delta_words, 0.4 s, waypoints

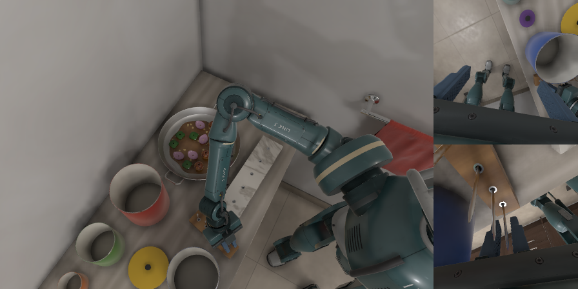R 48 1007 152, 26 89 -36, 81 0 59, 17. L 26 780 -73, 0 100 0, -42 0 91, 110. Base. Camera 1083, 0 89 46, 100 -1 0

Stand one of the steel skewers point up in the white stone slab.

R right 0 tipaway 0 close 8 L right 0 B500500500
